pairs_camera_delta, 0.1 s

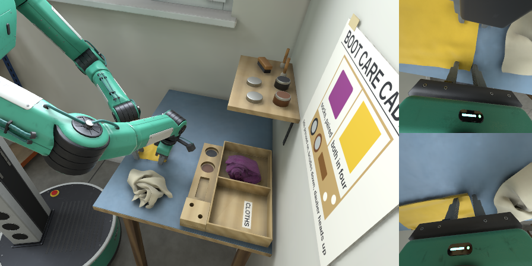R -150 101 949, -29 65 70, -23 67 -71, 33. L -248 82 959, 4 72 69, -23 68 -70, 33. Base. Camera 731, 7 -74 -66

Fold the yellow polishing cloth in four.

R: position x=+0 y=+2 z=+2 | L: position x=+0 y=+2 z=+1 | base forward=+0 left=+0 turn_left=+0.0
